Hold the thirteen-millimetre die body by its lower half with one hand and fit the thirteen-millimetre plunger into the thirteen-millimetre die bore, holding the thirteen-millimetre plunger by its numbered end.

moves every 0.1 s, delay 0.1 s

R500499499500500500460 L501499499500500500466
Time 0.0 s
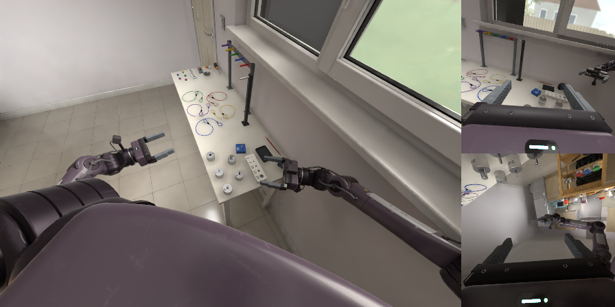C555 R530638324403507524475492404110e612589238 L434628353583507555555489418110e387592241

R496501505500500500460 L502499499
R488505514500500500460 L504498501500499501500
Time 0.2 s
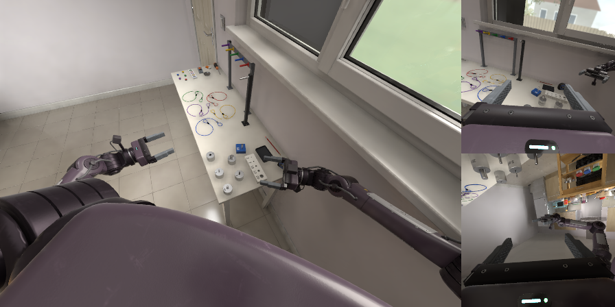C555 R530638324403507524475492404110e612589238 L434628353583507555555488418110e387592241

R480505525 L506498503499499503500
R475502537500500500460 L508498505498499504500
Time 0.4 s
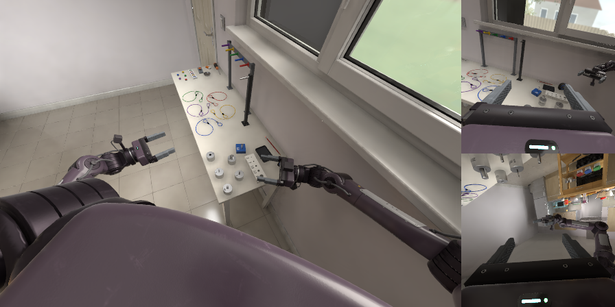C555 R527639329403507524475491403092e610590242 L435627353583508556556489418109e387592241

R478498538492503500460 L509498505498498504500
R485496529480508500467 L509497505498498503500
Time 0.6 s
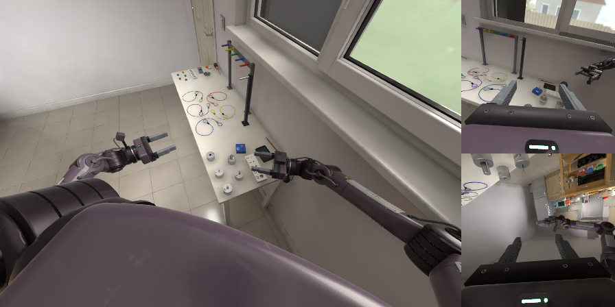C555 R521640338403507524475490404063e604592249 L437627355582512556557489419081e387592241

R492494521472511501500 L509495503498499504500
R495493516469512503500 L510494502499499504500
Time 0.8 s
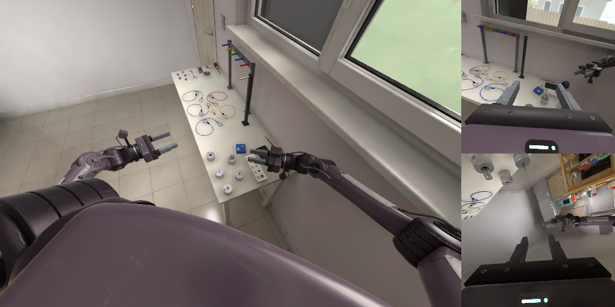C555 R519639343405512529469472409037e602592252 L439627356581515557559489420076e388593240

R496492516468514504500 L510495502499498504500
R495492517469515504500 L509496504498498504500
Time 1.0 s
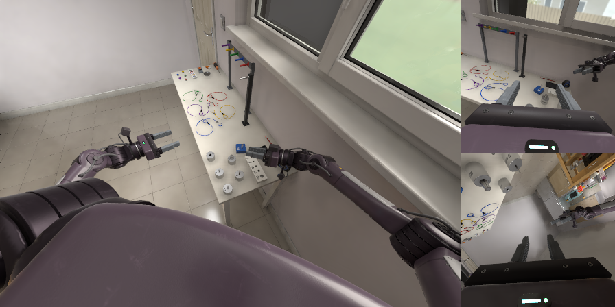C555 R517637348408517534462451422038e600593253 L441626357580518558560491420076e388592241

R496491518469516505500 L508496505498499504500
R497491517470516507500 L508496505498499503500
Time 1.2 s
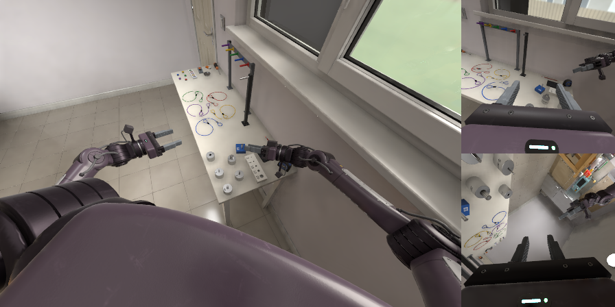C555 R516636352411523540456433441038e599595253 L442625358578521558561491421076e387593241

R498490515471517508500 L509495504498498503500
R499489515471518508500 L509494504499498504500
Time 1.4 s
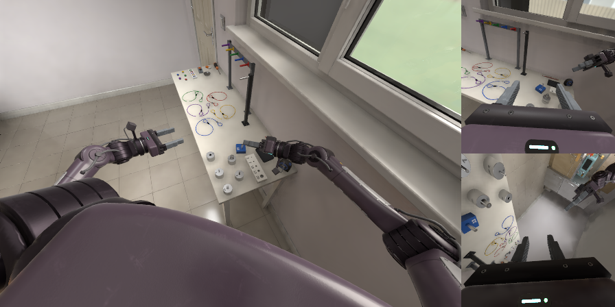C555 R515634356415527546454419464038e598596252 L444625359577524559562491422076e387593242

R499489515472519509500 L509494504499499504500
R499489515473520510500 L509494504498499504500
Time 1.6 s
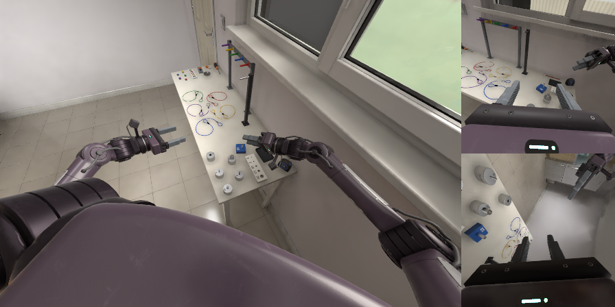C555 R515631360420533551456411489038e597597253 L446623361576527560563492423076e387593243

R500489515474520510500 L508495504498498504500
R500487515475521511500 L508495504498498504500
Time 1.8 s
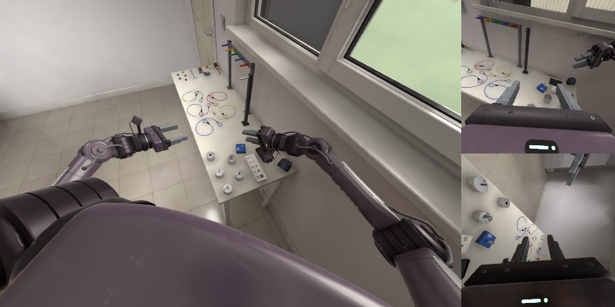C555 R515629363426538555464408514038e594598254 L448622362574530560564493424076e387592244

R500487514476522512500 L509495504498499504500
R500488513477523513500 L509495503498499504500
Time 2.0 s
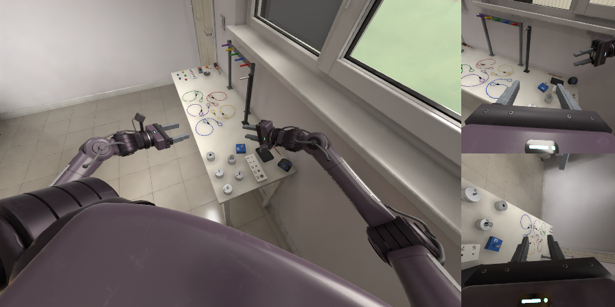C555 R515627367431542559476410536038e592599255 L450621363573533560565494425076e386592246

R501487514478523513500 L508495503498498504500
R502487514479524514500 L508495504498498504500
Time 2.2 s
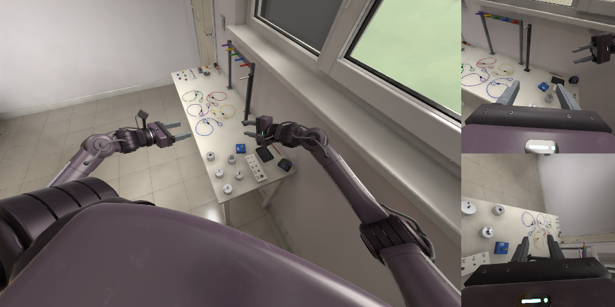C555 R515624370438546563493416554038e589600257 L451621364571536560566494425076e386592247

R502487514480525514500 L509495504498499503500
R502488513481525515500 L509495504499499503500
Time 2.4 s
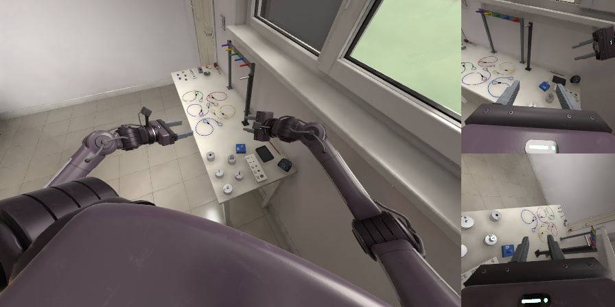C555 R515622374445550566513426567038e585601259 L453620366569539561567495426076e385591249

R502487514483526515500 L509495504499499504500
R502487514484526515500 L509496504498499504500
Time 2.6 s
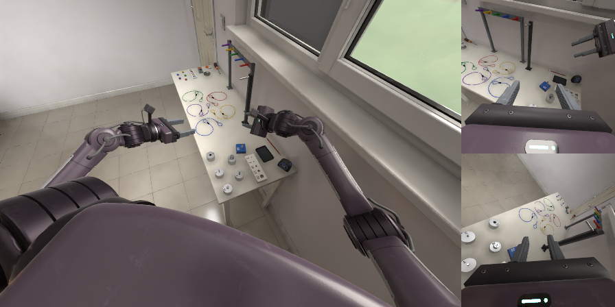C555 R516619377452554569534439572038e581601261 L455619367568541561568496427076e385591252

R502487514485527516500 L509497504498499504500
R502488514486528517500 L509498504498498504500
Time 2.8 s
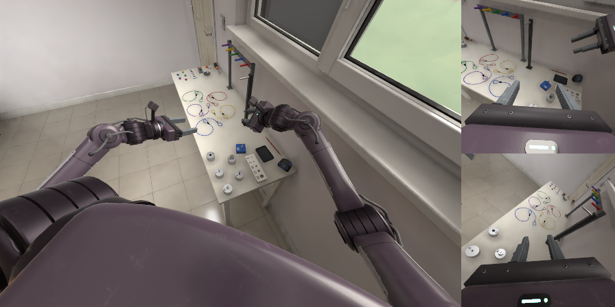C555 R516617379457556571550449570038e576601263 L457618368566544561569497427076e384590254

R502490514488528517500 L509499504498498504500
R502491515489528517500 L509500505498499504500
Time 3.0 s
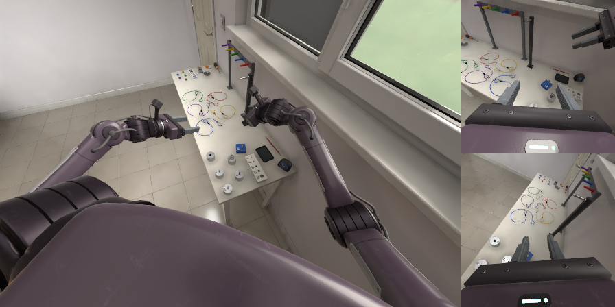C555 R516614384467560573574468559038e571601266 L459618369564547561570498429076e384589257

R502495515491527516500 L508501504499499503500
R500499514493524514500 L506503503499499503500
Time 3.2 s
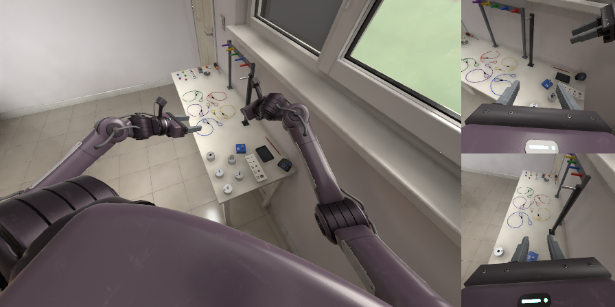C555 R517612388475562574588483544038e565601268 L461619371562550561570499429076e383588261

R500501510495519511500 L504504501499499503500
R500502505497513507500 L502503500
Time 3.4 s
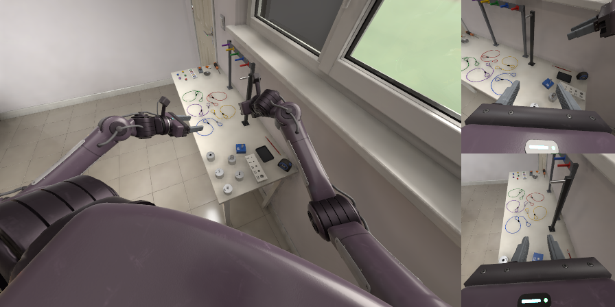C555 R517613391481564575596495529038e561600269 L462620372560552561571500430076e383587263

R501501501499507504500
L501500498
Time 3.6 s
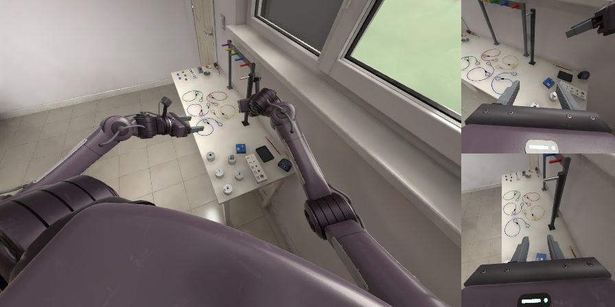C555 R517614392485565575598500521038e559600270 L462621372560553561571500430076e383587264

hold
hold
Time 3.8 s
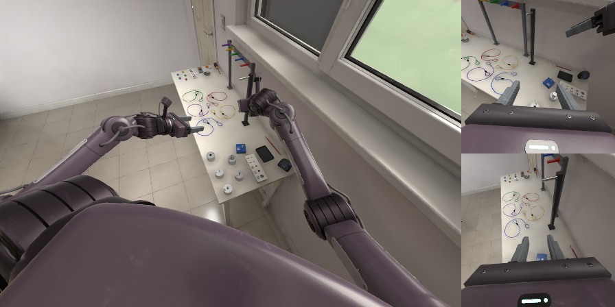C555 R517614392485564575598500520038e558600270 L462621372560553561571500430076e383587264

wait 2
L501498498
R501498497 L501497497
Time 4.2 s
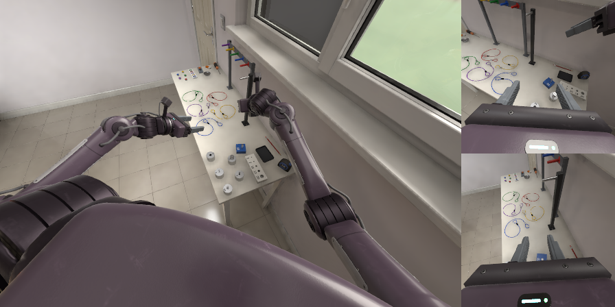C555 R517614392485564575598500520038e558600270 L462621372560553561571500430076e383587264

hold
R501499497
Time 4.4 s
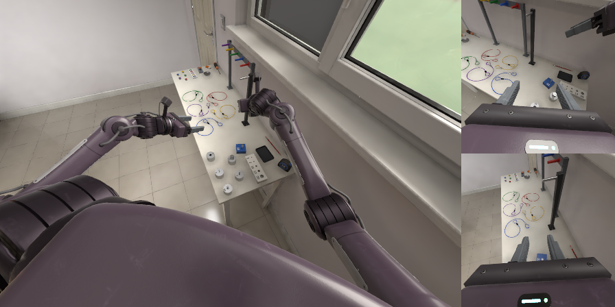C555 R517614392485564575598500520038e558600270 L462621372560552561571500430076e383587264

hold
hold
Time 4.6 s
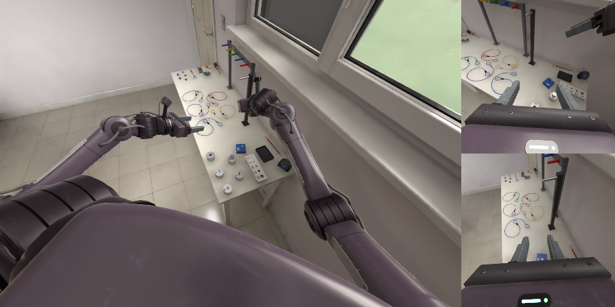C555 R517613392485564575598500520038e558600270 L462620372560552561571500430076e383587264

hold
R501501498 L501502498e501504503
R501506498e498505502 L501506498e501508503
